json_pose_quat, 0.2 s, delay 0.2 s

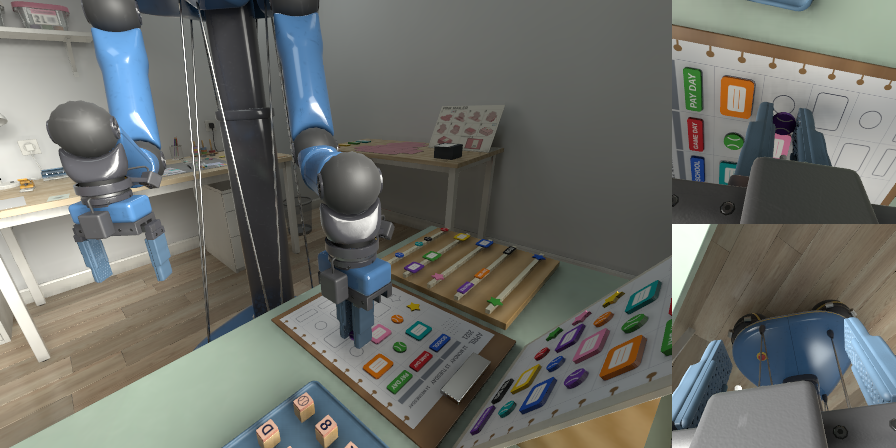R 500 -27 117, 0 0 -100, 0 -100 0, 94. L 563 334 42, 0 0 -100, -71 -71 0, 19. Base. Camera 936 339 362, -93 -6 -37, -5 100 -5
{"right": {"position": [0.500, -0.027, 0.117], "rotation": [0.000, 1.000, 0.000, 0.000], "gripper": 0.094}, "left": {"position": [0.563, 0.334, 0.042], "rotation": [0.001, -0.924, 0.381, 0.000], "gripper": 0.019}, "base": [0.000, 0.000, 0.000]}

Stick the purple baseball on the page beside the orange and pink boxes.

{"left": {"position": [0.563, 0.333, 0.032], "rotation": [0.001, -0.926, 0.377, 0.000], "gripper": 0.000}}
